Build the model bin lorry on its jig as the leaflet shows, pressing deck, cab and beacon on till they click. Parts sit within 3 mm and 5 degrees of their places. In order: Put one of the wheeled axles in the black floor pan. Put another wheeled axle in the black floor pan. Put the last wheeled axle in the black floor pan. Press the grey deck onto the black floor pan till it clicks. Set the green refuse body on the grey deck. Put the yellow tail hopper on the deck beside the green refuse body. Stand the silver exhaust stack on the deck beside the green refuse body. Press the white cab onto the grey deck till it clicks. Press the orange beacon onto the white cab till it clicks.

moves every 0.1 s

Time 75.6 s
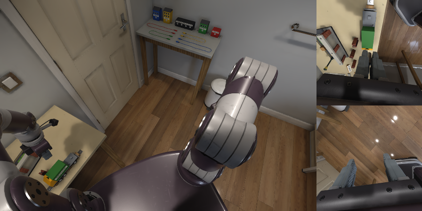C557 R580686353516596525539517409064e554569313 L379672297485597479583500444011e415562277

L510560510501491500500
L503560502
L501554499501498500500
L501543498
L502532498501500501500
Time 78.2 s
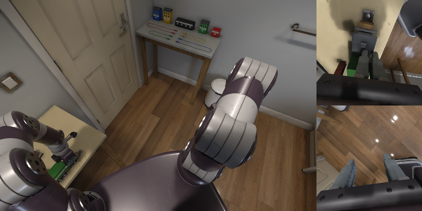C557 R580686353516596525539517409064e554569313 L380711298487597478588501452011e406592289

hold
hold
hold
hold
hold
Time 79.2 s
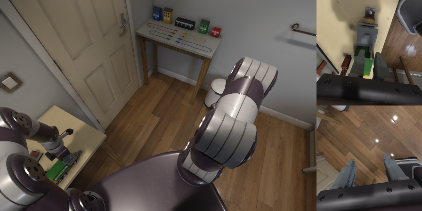C557 R580686353516596525539517409064e554569313 L379699299486597480584501446024e408583287

L476459510501523496500
L469466513501529495500
L466473514501530496500
L467478514501527497540
L472482512501521498540
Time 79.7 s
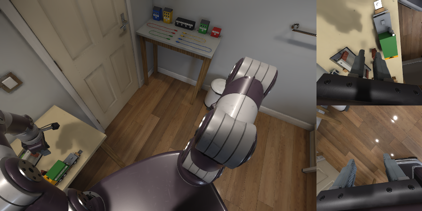C557 R580686353516596525539517409064e554569313 L363683306485598489549497413038e404573283

L479486509501514499540
L488492504501507500516
hold
hold
hold
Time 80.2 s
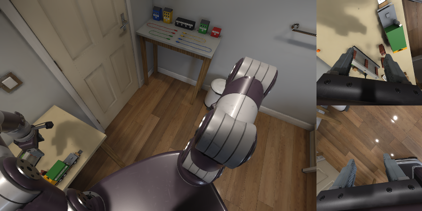C557 R580686353516596525539517409064e554569313 L358680308485598491541498409069e401572282

hold
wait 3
B500507499
B499518497
B499530494
B499541492
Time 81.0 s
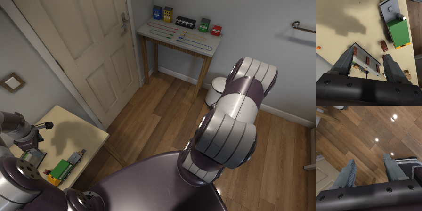C557 R578686352515596525539517409064e554568313 L357680307484598491541498409069e401572282

B498552491
B498559490
B498563489
B498565488
B498565488
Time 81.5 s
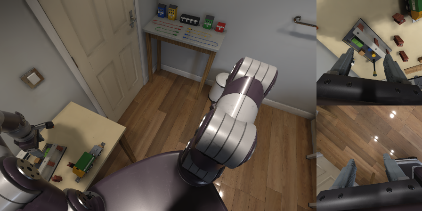C557 R580686353516596525539517409064e557569315 L358680308485598491541498409069e405572283

B498561489
B498555490
B498548491
B499538493
B499526496
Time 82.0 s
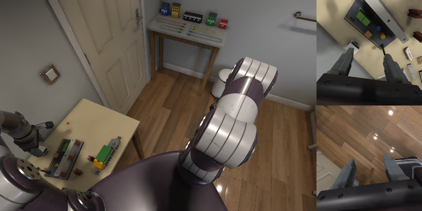C556 R581685353516595525539517409064e557569315 L359681308485599491541498409069e405572284

B499514498
hold
hold
hold
hold
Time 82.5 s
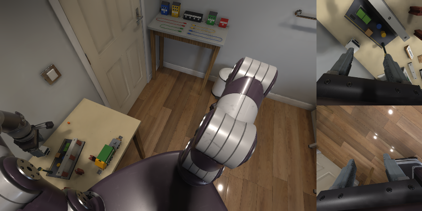C557 R579686352516596525539517409064e553569313 L358680307485598491541498409069e401572282

hold
L486508502501508499500
L473516507501517499500
L464522511501526500500
L460525513502533500500
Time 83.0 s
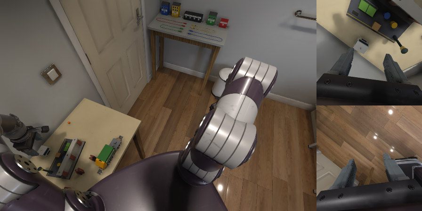C557 R580686353516596525539517409064e554569313 L349686311484599495520498402069e395579284

L461529512502534501500
L466532510502530501500
L479532506501519501500
L491527501501508502500
L498516500
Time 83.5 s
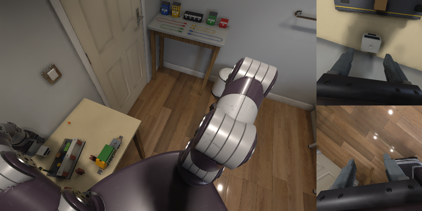C557 R580686353516596525539517409064e555569313 L335702315484599503478500403069e386597285

hold
hold
hold
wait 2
L501508498
L502518497
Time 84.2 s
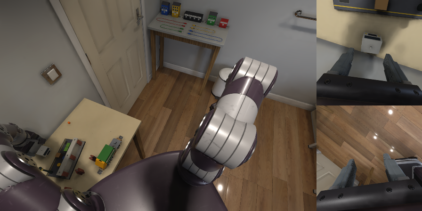C557 R580686353516596525539517409064e555569313 L335704315483598504477500403069e385599285

L501524497
L501524498
L501519499
L501513499
L500506499
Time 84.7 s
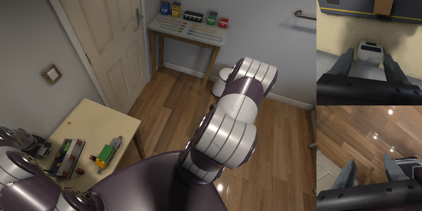C557 R580686353516596525539517409064e555569313 L335716314483598504477500403069e384609285

hold
hold
L501499499500500500460
L501499499500500500460
L501499499500500500460
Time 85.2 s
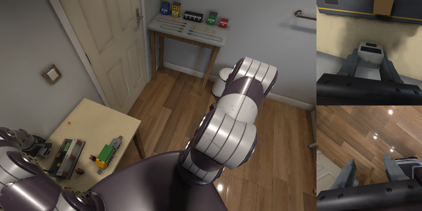C557 R580686353516596525539517409064e554569313 L335717314483598504477500403049e384609285

L501499499500500500490
L500499500500500500490
L500499500500500500490
hold
L501499499
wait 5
L501499499
hold
hold
hold
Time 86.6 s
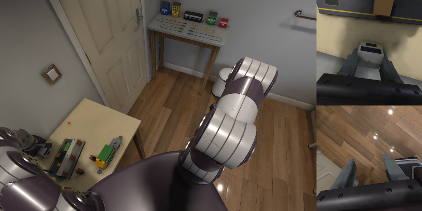C557 R580686353516596525539517409064e554569313 L335717314483598504477500403049e384609286

L501485499
L501468499
L500452500500499500500
L504445500500497499500
L519447502500492498500
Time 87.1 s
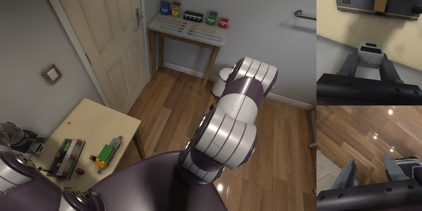C557 R580686352516596525539517409064e555569313 L337697315483598504481501402049e386594284

L536455505500487498500
L551471507500482498500
L561485509500479498500
L565493509500477498500
L565495509500476497500
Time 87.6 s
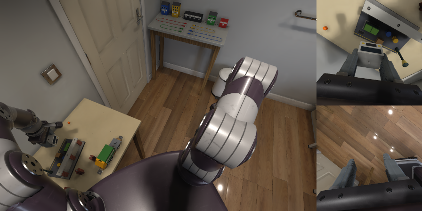C557 R580686352516596525539517409064e554569313 L362686319484599499512501401049e402576287

L565495508500474497500
L565494508500473498500
L565494508500473499500
L565495508499473499500
L565495509499473499500
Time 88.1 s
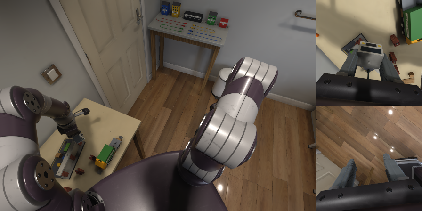C557 R580686353516596525539517409064e554569313 L399684325488599492561501420049e421571292

L565495509499474500500
L564494508499476500500
L564496508499477500500
L561505508499480500500
L554517508500483500500
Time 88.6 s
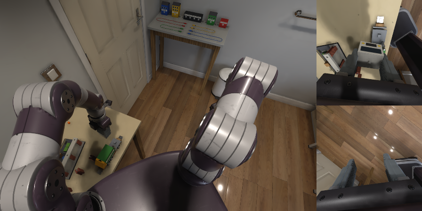C557 R580686353516596525539517409064e554569313 L432684330491599486587501451049e439570297

L535531504500488500500
L516540501500492499500
L504538499
L500529499
L500516499
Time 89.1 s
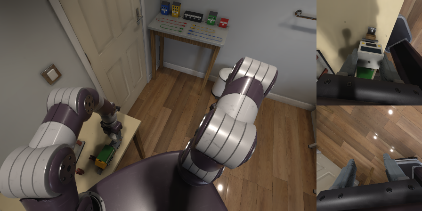C557 R580686352516596525539517409064e554569313 L439702331493599484591500459049e444584305

hold
hold
hold
hold
hold
L498500498
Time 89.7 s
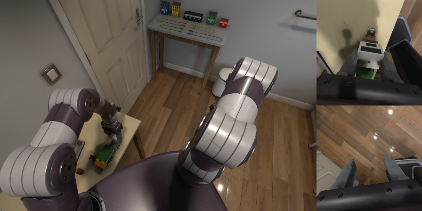C557 R580686352516596525539517409064e554569313 L439702331493599485591500459049e444585305

hold
hold
hold
L496501491501500500500
L493504483
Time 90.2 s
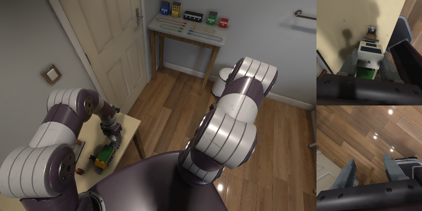C557 R580686352516596525539517409064e554569313 L438703329493599486591501459049e443585305

L493506485
L496507491
L498506497
L499504499
L500503499
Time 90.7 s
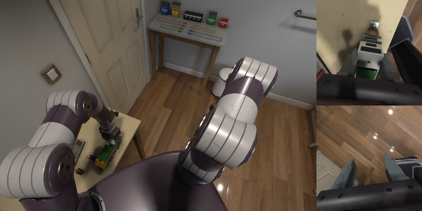C557 R580686352516596525539517409064e554569313 L436706326493599486591501459049e442587305

L500504498
L500504498
L499504499
L499504499
L499504499
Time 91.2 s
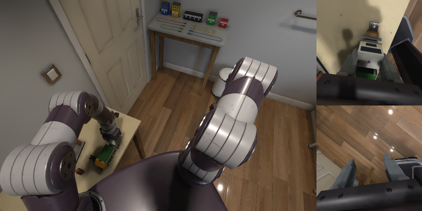C557 R580686353516596525539517409064e554569313 L436708326493599485591500459049e442589306

L500505499
L500507498
L499510498
L499512498
L499512498
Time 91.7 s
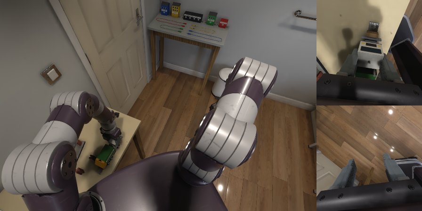C557 R579686353515596525539517409064e553569314 L436709327493599485591501459049e441589307

L499512498
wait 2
L499507498
L499502498
L499499498
L499496498501499500500
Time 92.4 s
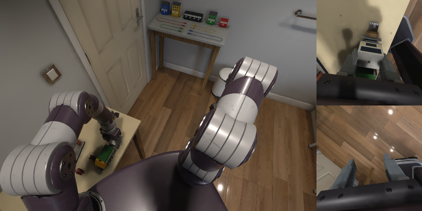C557 R580686352516596525539517409064e554568313 L436708326493599485591500459049e442589305

hold
L499497498500500500500
hold
hold
L500500499
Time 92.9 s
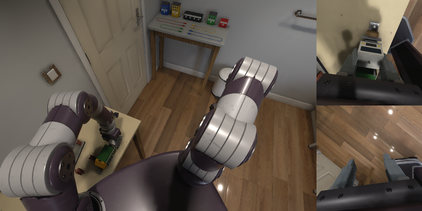C557 R580686352516596525539517409064e554569313 L436708326494599487592501460049e441588305

L500501499499500500513
hold
hold
hold
L499497498
